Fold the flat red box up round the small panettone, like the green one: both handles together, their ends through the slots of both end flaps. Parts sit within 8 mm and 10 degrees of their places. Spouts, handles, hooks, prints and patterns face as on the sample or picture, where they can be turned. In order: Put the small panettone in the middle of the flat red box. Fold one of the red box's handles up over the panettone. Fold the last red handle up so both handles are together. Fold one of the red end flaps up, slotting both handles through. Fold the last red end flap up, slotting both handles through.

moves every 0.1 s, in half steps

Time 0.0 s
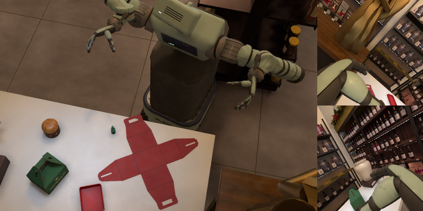C562 R455814478504527404401492494080t513490603i518589604m503590605e433806580 L586815429405511470468481593081t513510603i518411604m503411605e671856485

R499496503 L501496502
R501488506e504490503 L502488504e502490504
R504472507498500501500e515464512 L502472508498500501500e507468514
R505454509e531434522 L504456512e510446520
R503444510498500501500e538420526 L505446509498500501500e510436515
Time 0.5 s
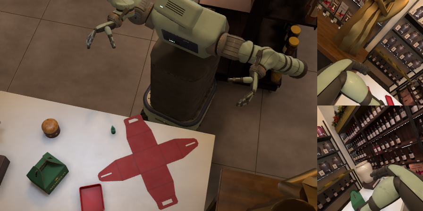C562 R456808479504526404401491494080t513490603i518589604m503590605e437799583 L586809430405510470469481593081t513510603i518411604m503411605e672849487

R501446506e538418521 L503446505e508436512
R498458501e534422514 L498458501e507440510
R496468497e531426509 L498466496e506446508
R496472497502500499500e529428503 L497470495502500499500e505452506
R496484497e525434496 L496482497e505460506
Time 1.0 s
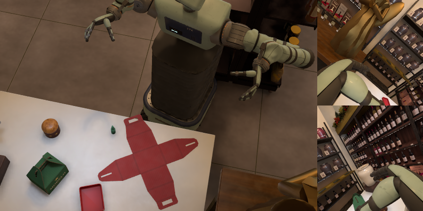C562 R456796479504526404401491494080t513490603i518589604m503590605e446778587 L586797430405510470469481593081t513510603i518411604m503411605e674834491

R497498499502500499500e514464493 L497496499e502482504
L500502500502500499500e500498500
Le497500495
L498494501
hold
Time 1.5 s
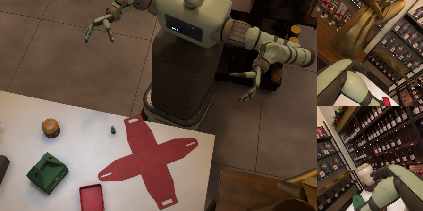C562 R455797478504527404401492493080t513490603i518589604m503590605e448773587 L586798429405511470469480593081t513510603i518411604m503411605e674832491

B500498502
B501493509
B502486519
B502478529
B503470539
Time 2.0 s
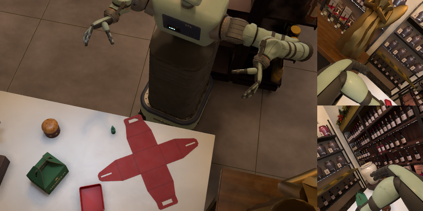C562 R455797474511527404401491487080t513490603i518589604m503590605e441773583 L589798434407511464462480591081t513510603i518411604m503411605e672832499

B505462548
B506456556
B507451563
B508448569
B509444573
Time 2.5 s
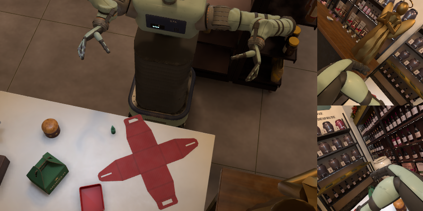C562 R453797461530527409406492466080t513490603i518589604m503590605e415773563 L592798449417511446444481581081t513510603i518411604m503411605e659832533

B510441576
B510440578
B510440578
B509442576
B509444574
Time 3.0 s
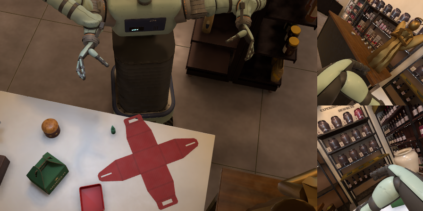C562 R455797440558527423422492438080t513490603i518589604m503590605e390773528 L590798474439511422421481559081t513510603i518411604m503411605e631832571

B508446570
B507451564
B507456557
B506462550
B504469541
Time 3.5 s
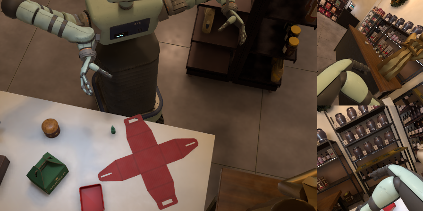C562 R461797426574527438438492422080t513490603i518589604m503590605e377773496 L585798489458511410410481540081t513510603i518411604m503411605e602832595

B503476531
B502483521
B501492511
hold
hold
